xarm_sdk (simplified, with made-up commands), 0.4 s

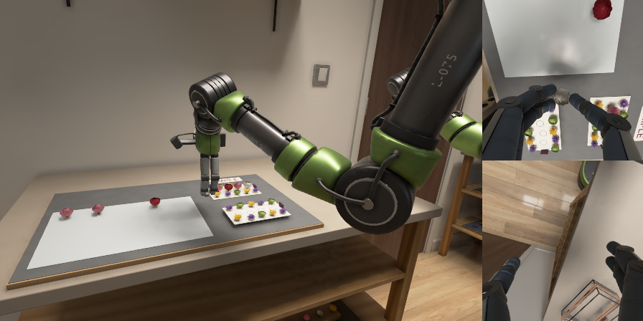R 559 -247 124, -1 0 -100, -42 91 0, 123, tips 0 -71 145, 12 70 146, -12 70 146. L 491 450 81, 0 0 -100, 100 -10 0, 18, tips 0 18 145, 12 -17 147, -12 -17 146. Base. Camera -140 607 337, 90 -35 -28, -35 -94 4
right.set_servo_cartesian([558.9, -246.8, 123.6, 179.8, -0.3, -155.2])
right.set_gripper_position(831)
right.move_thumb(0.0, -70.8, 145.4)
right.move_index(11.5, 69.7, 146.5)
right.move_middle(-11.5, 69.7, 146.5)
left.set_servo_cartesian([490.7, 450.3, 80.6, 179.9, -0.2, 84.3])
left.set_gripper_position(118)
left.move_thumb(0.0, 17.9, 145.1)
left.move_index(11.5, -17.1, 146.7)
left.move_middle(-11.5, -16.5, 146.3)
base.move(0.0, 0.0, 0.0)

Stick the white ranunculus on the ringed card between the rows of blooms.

right.set_servo_cartesian([558.8, -247.1, 123.6, 179.8, -0.2, -155.2])
right.set_gripper_position(837)
right.move_thumb(0.0, -71.0, 145.3)
right.move_index(11.5, 70.4, 146.7)
right.move_middle(-11.5, 70.4, 146.7)
left.set_servo_cartesian([457.3, 339.2, 78.4, 180.1, 0.1, 84.3])
left.set_gripper_position(20)
left.move_thumb(0.0, 15.1, 144.0)
left.move_index(11.5, -14.1, 145.7)
left.move_middle(-11.5, -14.7, 146.6)
